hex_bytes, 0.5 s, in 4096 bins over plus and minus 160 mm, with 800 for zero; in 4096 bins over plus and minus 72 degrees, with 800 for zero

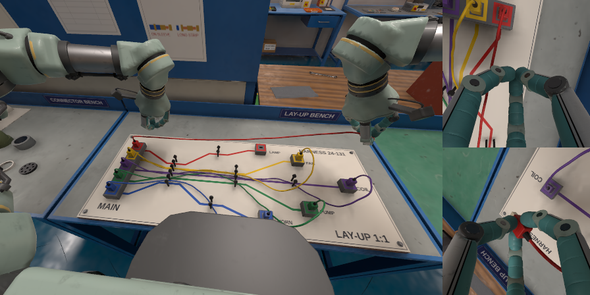R 379 299 308, 56 83 -6, -82 56 8, 10, tips 0 -7 145, 13 7 146, -15 7 146. L -228 374 435, -32 93 20, -53 -35 77, 0, tips 0 7 148, 8 -5 147, -7 -4 148. Base. Camera 1340, 0 75 66, 100 0 0

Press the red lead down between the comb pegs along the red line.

8047CE81A800800800FFF8008008008008008008008008006A35416356DF91A51DFFF8007E47F37F68117EF83081A7DC800800800
